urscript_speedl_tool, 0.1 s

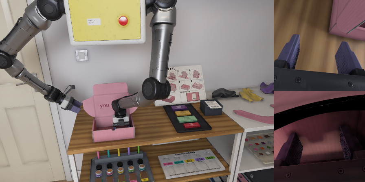R -115 662 1022, 0 100 0, 99 0 13, 70. L -388 542 1108, 79 60 13, 18 -2 -98, 66. Base. Camera 677, -1 37 93, 100 3 0

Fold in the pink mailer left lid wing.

speedl(in_tool([0.000, 0.000, 0.000, 0.00, 0.00, 0.00]), a=5) # right
rq_move(66) # right
speedl(in_tool([0.027, -0.029, 0.074, -0.11, 0.03, 0.16]), a=5) # left
rq_move(75) # left
set_base([0.000, 0.000, 0.00])
